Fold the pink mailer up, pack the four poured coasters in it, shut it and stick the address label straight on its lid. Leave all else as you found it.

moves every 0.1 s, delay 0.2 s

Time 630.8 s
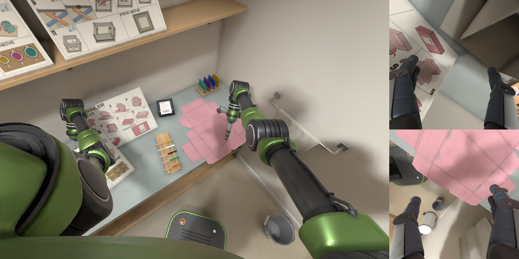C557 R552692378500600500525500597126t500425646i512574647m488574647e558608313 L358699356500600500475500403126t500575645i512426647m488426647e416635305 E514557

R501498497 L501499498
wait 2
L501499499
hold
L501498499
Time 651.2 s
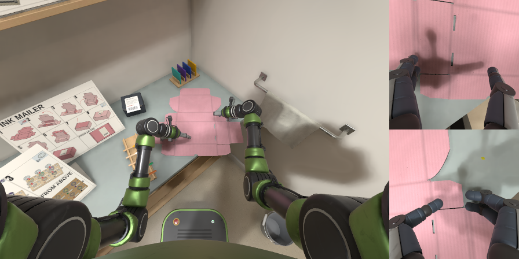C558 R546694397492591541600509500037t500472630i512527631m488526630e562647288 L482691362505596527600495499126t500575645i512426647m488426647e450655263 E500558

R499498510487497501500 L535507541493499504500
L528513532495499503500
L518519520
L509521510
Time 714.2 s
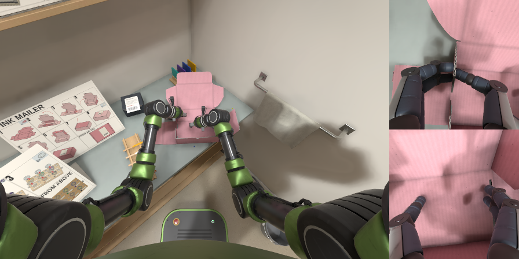C558 R513696379503591542600496502112t500435646i512564646m488564647e551653274 L476687387497587550600500506000t500507628i512493629m488492631e451653274 E500558

L501515479512500500500
Rm500499501 L501515482511500500500
L500514485510500501500
L500511490
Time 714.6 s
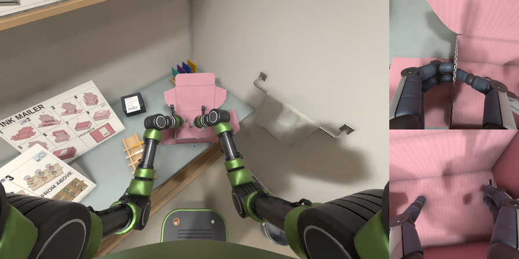C558 R513696380503591542600496502112t500435646i512564646m488564647e551653274 L476690381497579562600500506000t500507628i512493629m488492631e450656262 E500558

Rt500496499
Rm500499500 L500505497i500506498m500508494
hold
hold
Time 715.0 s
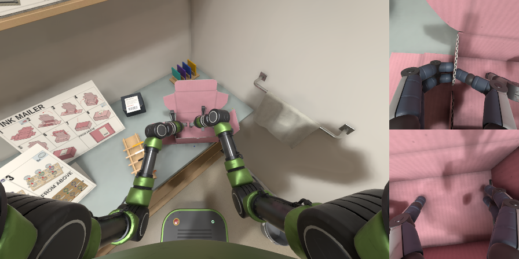C558 R513696380503591542600496502112t500435646i512564646m488564647e551653274 L476692379496575566600500506000t500507628i512493629m488492631e449657257 E500558

hold
R498492495499500496500t500508500i500491500m500492500 L500504499500500500500
R498469492499499498500t500512500i500487500m500488500 L500506499
R497446489499498499500t500513500i500488500 L500508498
R498428489500497502500t500512500i500488500m500489500 L500509496500500500500
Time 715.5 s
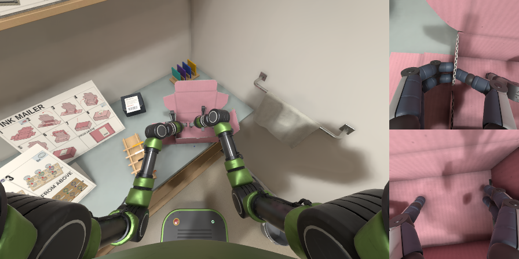C558 R513692377504591541600495502096t500442645i512555646m488556647e551653272 L477692378496574567600500506000t500507628i512493629m488492630e449657255 E500558

R500425488500497503500t500512498i500487496m500488498 L500510496
R507427489499498504500t500513494i500487492m500488495
R526439492498498503500t500511491i500494496m500489491
R548455495497499502500t500506493i500496494m500494493
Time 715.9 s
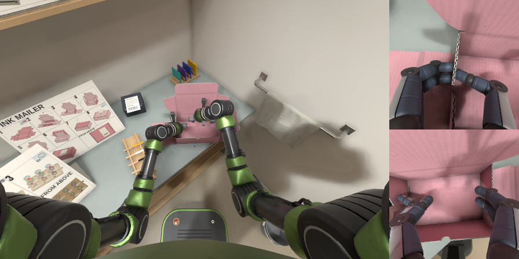C558 R514669374499591541600498505066t500457642i512539641m488542644e551652275 L477694378496574567600500506000t500507627i512492629m488492630e449657254 E500558

R568474498496499501500t500502500i500498499m500499500 Lt500493496
R580489500495499501500t500508499i500492496m500495500 L501505500
R584499502495500500500t500501499i500500499m500499499
R584504503m500499497
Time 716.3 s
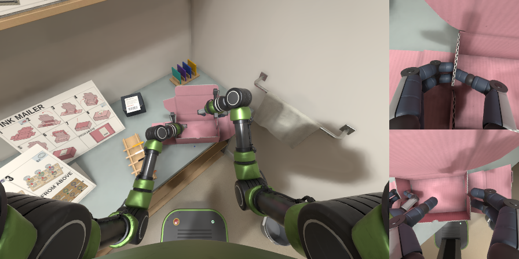C558 R530661374498592538600500506058t500462639i512536639m488538641e556651279 L477694378496574567600500506000t500507627i512492629m488492630e449657254 E500558

R580507504i500503500
R575509504500500500500
R571510504501500500500
R566510504502500500500
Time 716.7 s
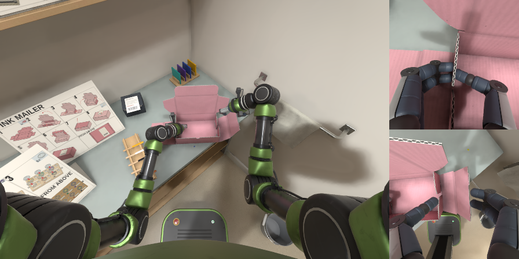C558 R555663375497594535600501506057t500462637i512537638m488537638e563650281 L477694378496574567600500506000t500507627i512492630m488492630e449657254 E500558

R548507503502500499500 Lt500494497m500509493
hold
hold
R502501499
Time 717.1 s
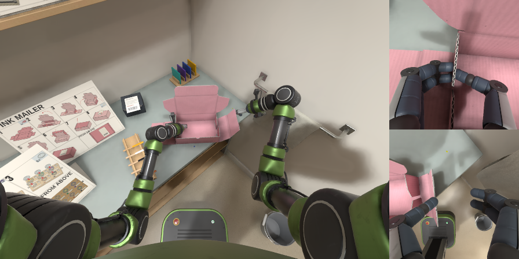C558 R572665376497593537600501507058t500462637i512537638m488537638e569649282 L477694378495574567600501506000t500507627i512492630m488492630e449657254 E500558

R500500499
hold
R500502499
R500514499496501500500
R500529498491501500500
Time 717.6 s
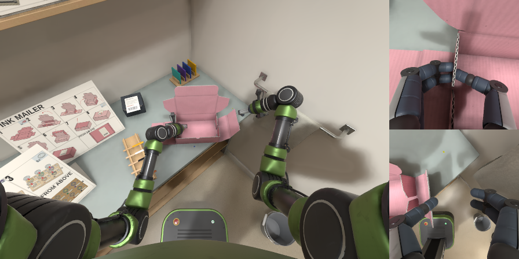C558 R573665376498593537600500506058t500462637i512537638m488537638e569649282 L477694378496574567600501506000t500507627i512492630m488492630e449657254 E500558

R499543499489501499500
R496548500489501499500
R477535500492501499500
R457517498495500501500
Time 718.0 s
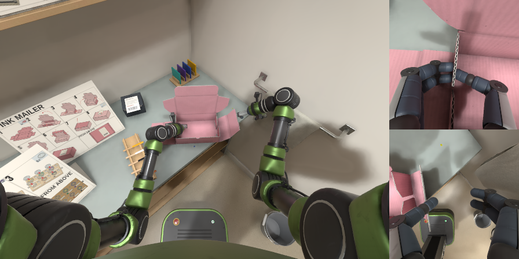C558 R573674376498596530600500506058t500462637i512537638m488537638e569649282 L477694378495574567600501506000t500507627i512492630m488492630e449657254 E500558

R448500496498500506500
R449490496499500511500
R454488496499500516500
R456490497499500518500
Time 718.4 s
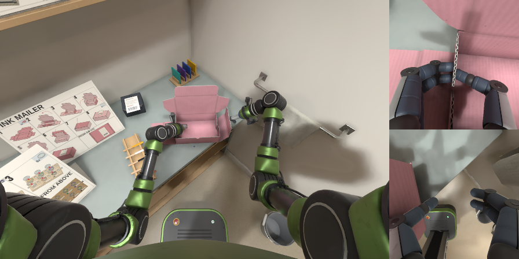C558 R562680375496597524600503505057t500462636i512537638m488537638e565650281 L477694378495574567600501506000t500507627i512492630m488492630e449657254 E500558

R455496496499500519500
R454502496499500520500t500499500
R457507496499500520500 Lt500494498i500507498m500510493
R462511496500500520500
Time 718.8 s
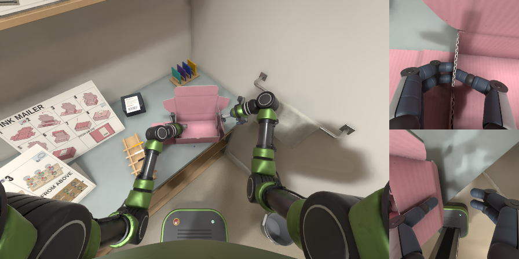C558 R546678374476594523597524505057t500463636i512537638m488537638e563651280 L477694378495574567600501506000t500507627i512492630m488492629e449657254 E500558

R468515497500500520500t500498500
R472518497500500519500
R480516497499500514500t500496501
hold
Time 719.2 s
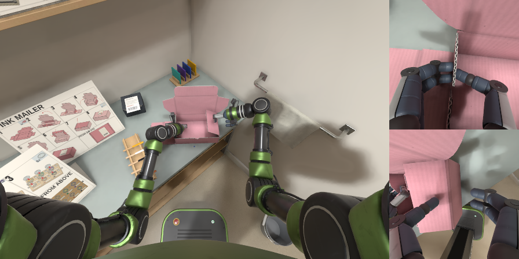C558 R535680373458588522591542505056t500464636i512537638m488537638e563652277 L477694378495574567600501506000t500507628i512492630m488492629e449657254 E500558

hold
hold
hold
hold
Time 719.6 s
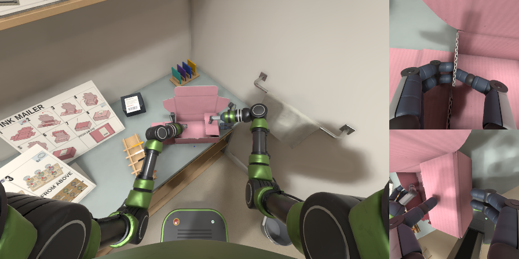C558 R531683373450584521586551504059t500460636i512537638m488537638e563652276 L477694378495574567600500506000t500507628i512492630m488492629e449657254 E500558

R496507500503501494500t500509493i500492493m500492493
R493514501505502489500t500513493i500489493m500488493
R492517502509504483500t500514494i500489494m500489494
R495516503512504479500t500498502i500491498m500491498
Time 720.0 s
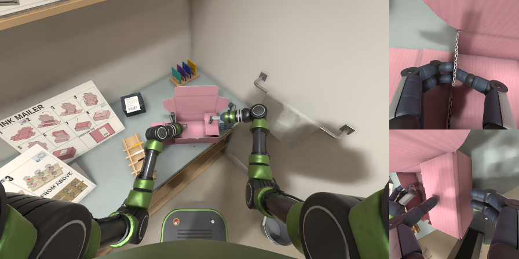C558 R531684373452585523587549504053t500463634i512533635m488533635e562652275 L477694378495574567600500506000t500507628i512492630m488492629e449657254 E500558

R497513503515505477500t500494503m500499499
R499512504516504477500t500493503i500494500
R499512504517504479500t500503498i500498499m500498499
R501511504518503481500t500506497m500497499
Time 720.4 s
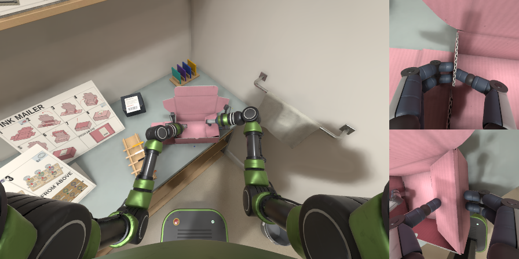C558 R530690375475589537597525505043t500464633i512523631m488526631e559654269 L477694378495574567600501506000t500507628i512492630m488492629e449657254 E500558

R502510504519502483500t500507497m500496499
R503509504519501485500i500498499
R504507503516501490500t500505497i500495499m500495499
R505506502513501494500t500505497i500494499m500495499
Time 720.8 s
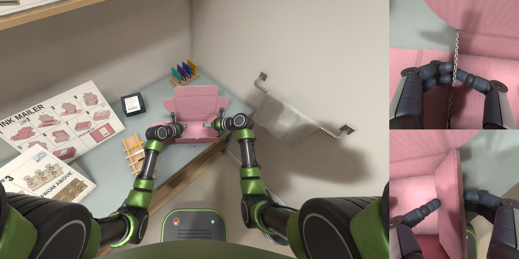C558 R531693376492584554600505505035t500470630i512522630m488523630e558656261 L477694378496574567600500506000t500507628i512492630m488492629e449657254 E500558

R505505501510501498500i500494499m500495499
R504505501508500499500t500504499i500495500m500496500
R503504501506500500500t500504499i500495499m500496500
Rt500505499i500495499m500496500
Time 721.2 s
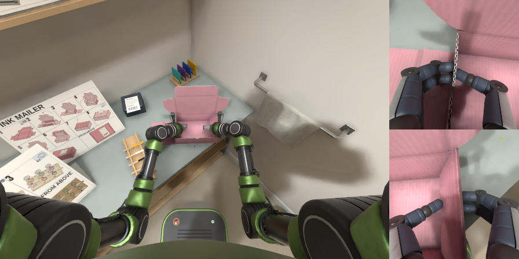C558 R532694377497577564600500505027t500473628i512517629m488518629e558657256 L477694378496574567600500506000t500507628i512492630m488492629e449657254 E500558

R501503500502500498500t500506499i500495499m500496499
R501504500501500496500t500506499i500495499m500496499
R500506500501500494500t500507499i500495499m500496499
R500508500500500493500t500507498i500494498m500495498
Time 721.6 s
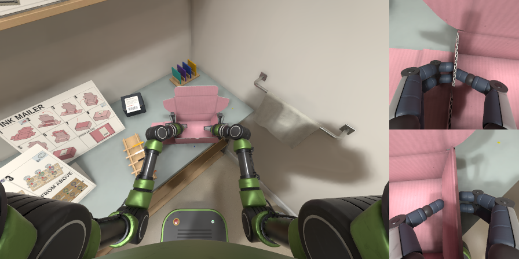C558 R533695378497574567600499505021t500476628i512514629m488515629e558657255 L477694378496574567600500506000t500507628i512492630m488492629e449657254 E500558

R500508499500500494500t500507498i500493498m500494498 Lt500494498i500508497m500509494
Rt500507498i500492498m500494498
Rt500507498i500491497m500494498
Rt500507498i500491497m500494498
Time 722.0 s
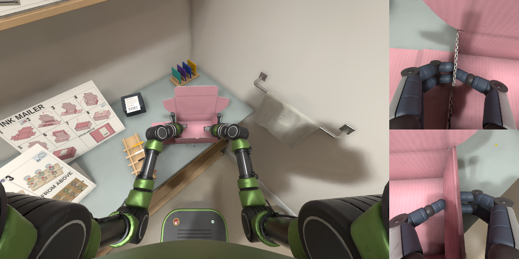C558 R533696378502574567600492505017t500479627i512513629m488512628e557657256 L477694378496574567600500506000t500507628i512492630m488492629e449657255 E500558

Rt500508497i500490496m500493497
R499506499t500506499i500492498m500494498
Rt500503499i500493498m500496498
hold
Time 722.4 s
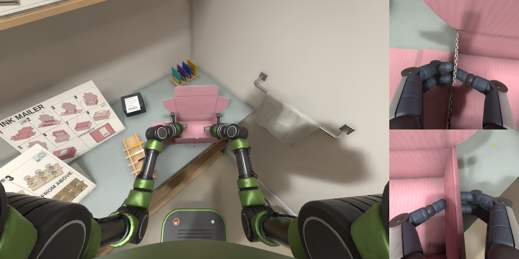C558 R533696378503574567600491505015t500480628i512512629m488511628e557657256 L477694378496574567600500506000t500507628i512492630m488492629e449657255 E500558

R500509500501499499500t500509496i500489495m500491496
R502512500501499498500t500510496
R502514500t500511496i500488495m500490495
R502516499t500512493m500491497
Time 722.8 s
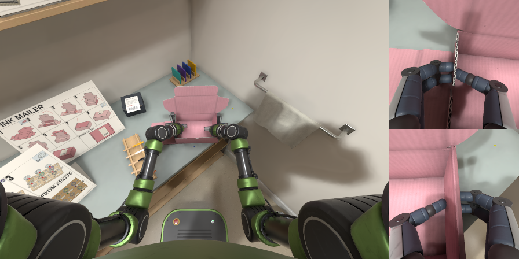C558 R534696378504574567599490505013t500481628i512512629m488510628e557657256 L477694379496574567600500506000t500507628i512493630m488492629e449657255 E500558

Rt500512492i500488495
Rt500512492
Ri500488495m500491496
hold
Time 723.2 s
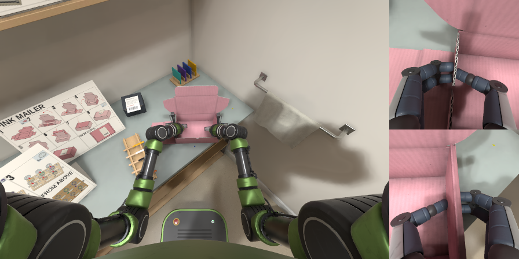C558 R534696378506575566599489504010t500483626i512511629m488510628e558657257 L477694379496574567600500506000t500508628i512493630m488493629e450657255 E500558

Rt500512492i500487494m500491495
Rt500513492i500486494m500489495
Rt500514492i500485494
Rt500514491i500485493
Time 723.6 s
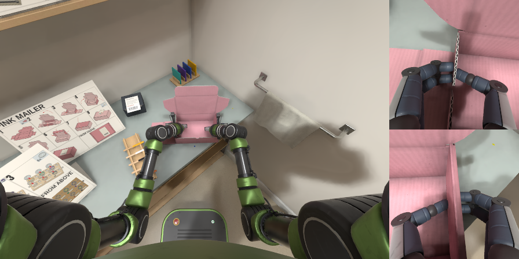C558 R535696378507575566599488503009t500484626i512511628m488509628e558657257 L477694379496574567600500506000t500508628i512493630m488493629e450657255 E500558

Rm500488494
Rt500514490i500485492
Rt500512492i500487494m500490495
R500514499502497502500t500505497i500495498m500496498 Li500508495
Rt500499500i500500501m500501500
Rt500498500i500502500m500502500
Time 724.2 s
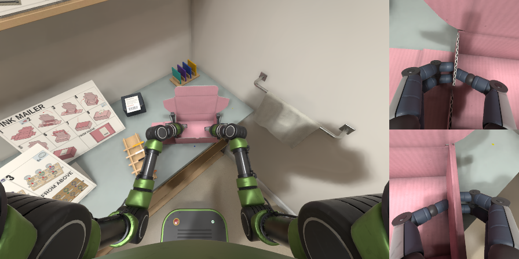C558 R535696378507575566599488503008t500484626i512510629m488509628e558657257 L477694379496574567600500506000t500508628i512493630m488493629e450657255 E500558

R501513500t500498500
hold
hold
L501504500
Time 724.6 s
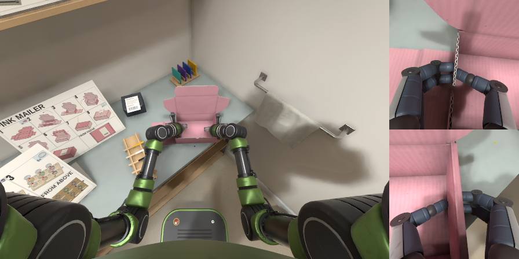C558 R534697378506576565599489504014t500482627i512514629m488512628e558657257 L477694379496574567600500506000t500508628i512493630m488493629e450657255 E500558

hold
hold
R502509500t500501501i500498500m500500501
R502508500t500509496i500493497m500494498
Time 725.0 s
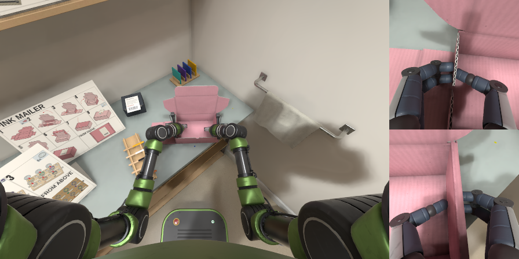C558 R534697378506576565599489504014t500482627i512514629m488512628e558657257 L477694379496574567600500506000t500508628i512493630m488493629e450657255 E500558

R502509500t500516491i500487494m500488495
R502511501t500516489i500486492m500487493
R501512500t500513492i500485492m500486493
Rt500511494i500485492m500486493
